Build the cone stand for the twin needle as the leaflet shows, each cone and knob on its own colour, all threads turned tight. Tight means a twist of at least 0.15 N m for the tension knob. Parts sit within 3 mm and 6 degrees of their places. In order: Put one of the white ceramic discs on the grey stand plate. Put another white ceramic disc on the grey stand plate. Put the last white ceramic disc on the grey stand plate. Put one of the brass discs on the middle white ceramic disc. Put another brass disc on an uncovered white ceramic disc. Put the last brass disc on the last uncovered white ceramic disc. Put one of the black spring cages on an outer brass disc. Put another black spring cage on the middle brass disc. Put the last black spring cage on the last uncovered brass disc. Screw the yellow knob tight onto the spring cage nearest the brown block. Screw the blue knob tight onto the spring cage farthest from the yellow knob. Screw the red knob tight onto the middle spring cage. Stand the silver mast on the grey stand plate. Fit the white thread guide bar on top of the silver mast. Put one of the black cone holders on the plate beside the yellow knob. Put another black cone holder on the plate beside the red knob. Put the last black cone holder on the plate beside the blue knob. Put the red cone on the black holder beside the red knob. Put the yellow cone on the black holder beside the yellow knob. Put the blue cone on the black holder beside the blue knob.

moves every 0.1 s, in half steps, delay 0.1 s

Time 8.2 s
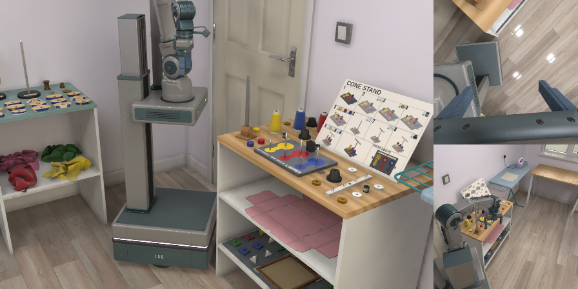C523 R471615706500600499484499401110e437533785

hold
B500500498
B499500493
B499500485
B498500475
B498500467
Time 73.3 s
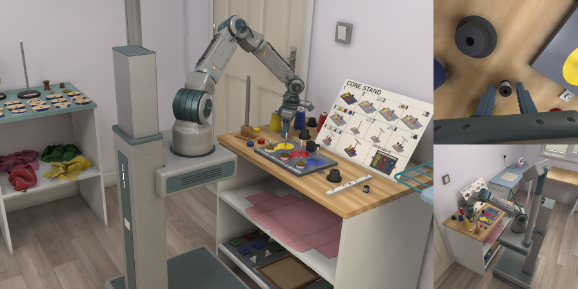C523 R578689720490599504465500406034e518574703

hold
R500500500
R500500500500500500466
hold
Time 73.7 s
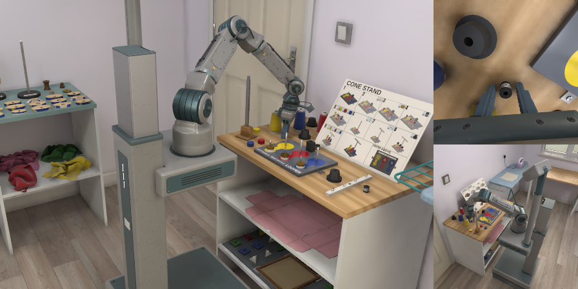C523 R578690720490599504465500406034e518574703

hold
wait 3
R497474494500496500500e486486497
R492450483500488500500
R476438454500468500500
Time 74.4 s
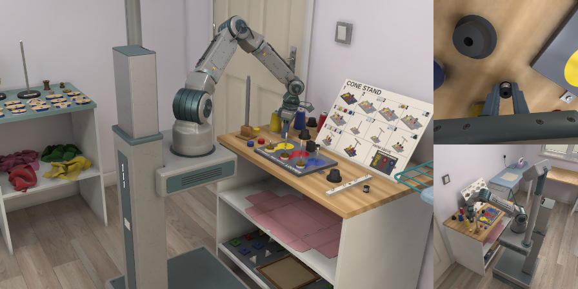C523 R578689719490599504466500406018e518574703

R459446423500450500500
R448452405500436500500
R447454401500432500500
R448458400499432501500
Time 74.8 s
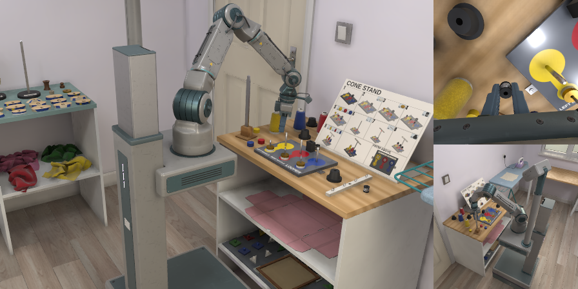C523 R571677707490600501495501400018e512560693

R449462397499434501500e472438427
R454474400499442501500e477450433
R462490409499452501500e484462443
R475512433499468501500e502484468
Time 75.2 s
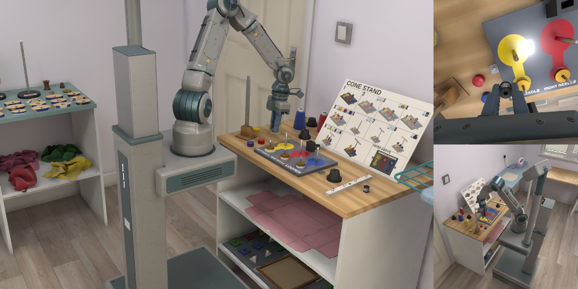C523 R561670687491599496539500408018e507547678

R484526460500482500500e512498492
R493522484500492500500
R499510496
hold
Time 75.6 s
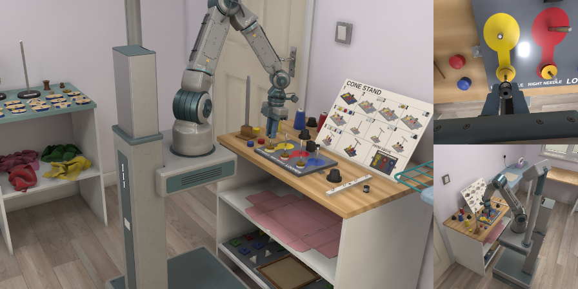C523 R558673677491599495553500415018e509546674

hold
R500504500
R500508500
R500512500
R500514500
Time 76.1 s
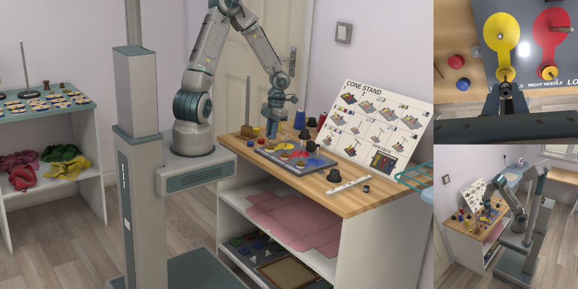C523 R558674677491599495553500415018e509546675

R499520499
R499524499
R500526500
R500526500
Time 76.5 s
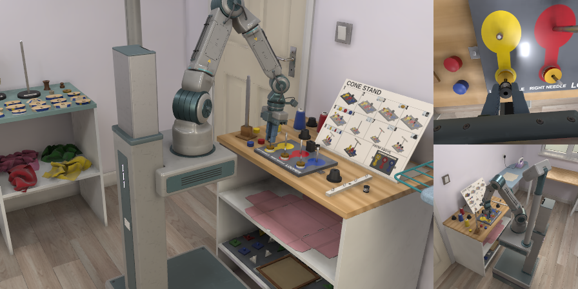C523 R558678677491599495553500415018e512548677

R501522501
R500514500
R500506500
hold
